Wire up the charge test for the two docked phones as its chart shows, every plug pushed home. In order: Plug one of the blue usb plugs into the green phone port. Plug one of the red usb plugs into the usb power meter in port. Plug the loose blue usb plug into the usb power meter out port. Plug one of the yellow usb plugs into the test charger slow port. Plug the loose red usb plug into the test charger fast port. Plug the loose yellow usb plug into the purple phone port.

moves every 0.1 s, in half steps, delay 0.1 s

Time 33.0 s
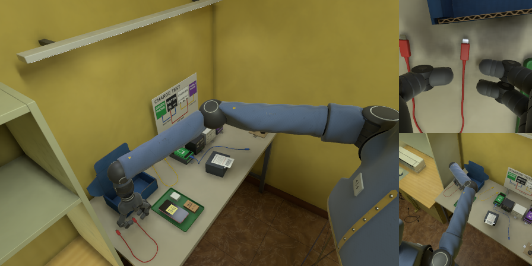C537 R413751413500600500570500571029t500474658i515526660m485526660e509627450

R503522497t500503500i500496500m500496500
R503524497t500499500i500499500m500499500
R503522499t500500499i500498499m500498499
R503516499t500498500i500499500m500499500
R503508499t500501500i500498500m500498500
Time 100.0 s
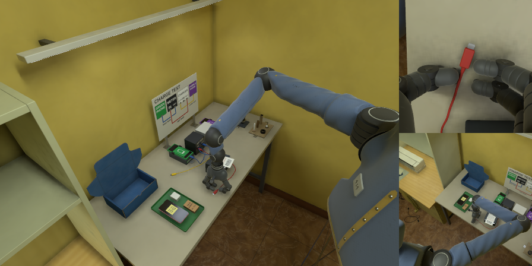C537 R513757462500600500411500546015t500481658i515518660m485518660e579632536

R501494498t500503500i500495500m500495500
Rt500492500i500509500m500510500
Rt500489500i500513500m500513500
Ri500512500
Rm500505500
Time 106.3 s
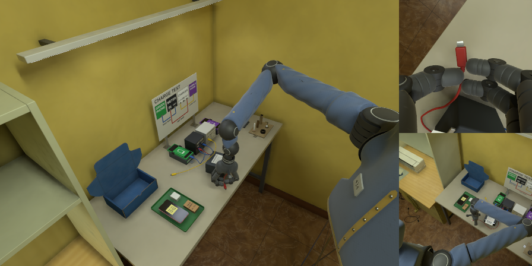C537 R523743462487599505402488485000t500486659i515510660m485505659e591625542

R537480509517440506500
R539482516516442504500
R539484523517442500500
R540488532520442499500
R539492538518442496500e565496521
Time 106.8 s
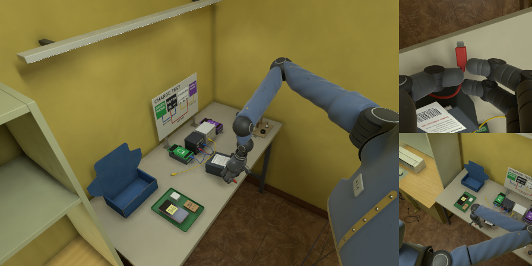C537 R533739467479597511426491433000t500486659i515510660m485505659e604624546

R539492544520442492500
R539492546520442492500
R540494547520442492500
R542496547521442490500
R540494547521442489500e572500512
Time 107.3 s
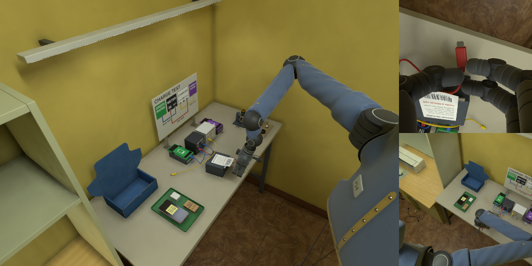C537 R544738481477596516474510404000t500486659i515510660m485505659e624624550

R539494546521444490500e578496509
R538494548521444490500
R540496549521444489500
R537494550522442487500
R528494551520442486500
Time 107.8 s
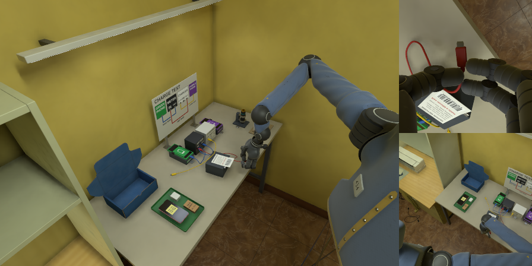C537 R554737495477595522529528408000t500486659i515510660m485505659e644625552

R521494554520444486500
R513496558520444486500
R506496560519442483500
R498496563519442483500
R492496567519444483500
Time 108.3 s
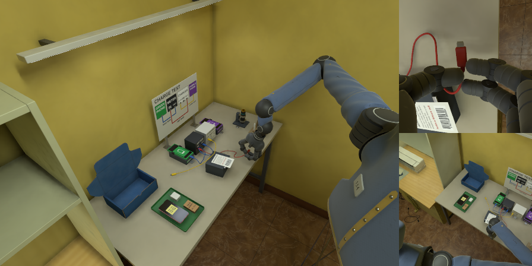C537 R558736511477594526576534444000t500486659i515510660m485505659e661626551

R489496566517444483500
R487496565517444483500
R486496567517442483500
R486498567515442482500
R482498568513442483500
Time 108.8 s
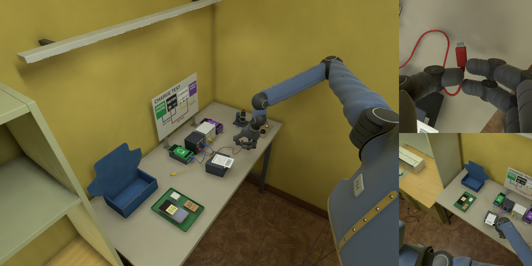C537 R554736531479594528597523497000t500486659i515510660m485505659e666627550

R474500565511444483500
R464502563504444482500
R454506562497446484500
R446510561492450486500e459492506
R438516558487452489500e437490509
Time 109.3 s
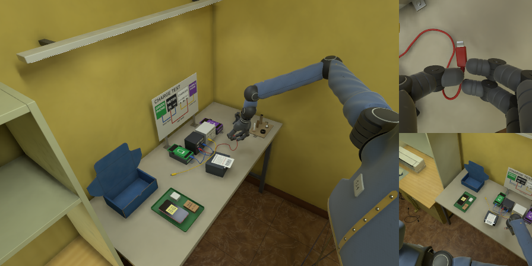C537 R544739549481596519588508548000t500486659i515510660m485505659e660626551

R438520554484458490500e429492508
R442522549483466494500e423494506
R451520540484476496500
R460516532488486498500
R475514521492494497500
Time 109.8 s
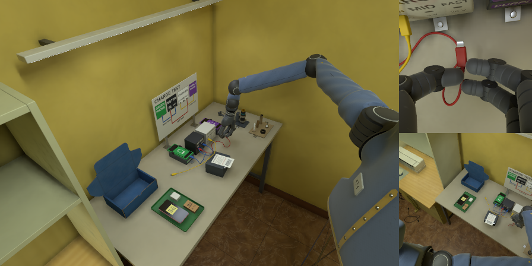C537 R528745562485599498568512572000t500486659i515510660m485505659e641624552

R485510512496498499500
R497504503
R501498498
hold
hold
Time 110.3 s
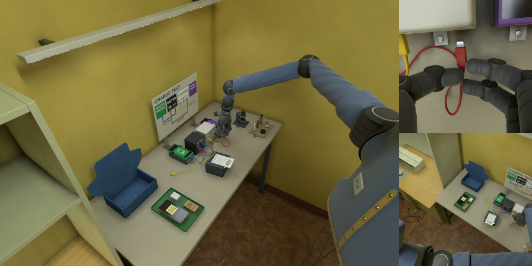C537 R525748565487599495567513573000t500486659i515510660m485505659e637624552

R498496499498500499500
R496494501
R492494504496498499500
R492496504496498499500
R494496504496500499500
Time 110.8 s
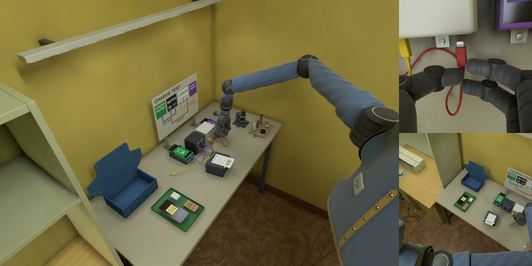C537 R523747566487599492567514573000t500486659i515510660m485505659e634624552

R497494503494500500500
R496494501491500501500
R495494502490500503500
R496494505488500504500
R496494505487500506500
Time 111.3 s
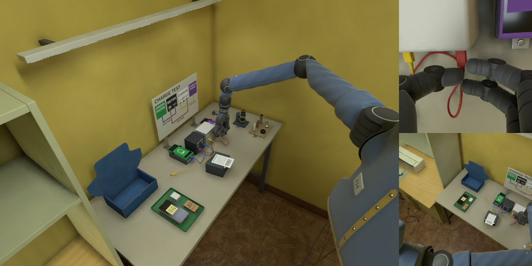C537 R522747567487598485567520572000t500486659i515510660m485505659e632625551

R493496506486500510500t500503498m500498499
R493496508483500511500
R492496510483500511500
R490494509485500512500i500497499
R487492512488502510500
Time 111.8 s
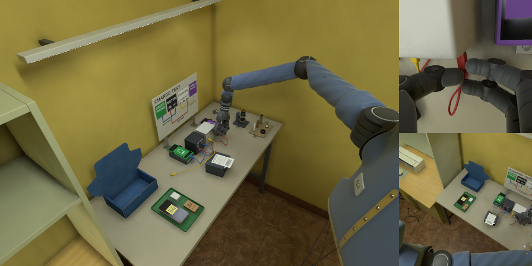C537 R521747568479593470564536568000t500487659i515509660m485505659e634626551

R486492514491502507500
R482492515495502507500
R479494518
R484496513499502502500
R486492514t500505497
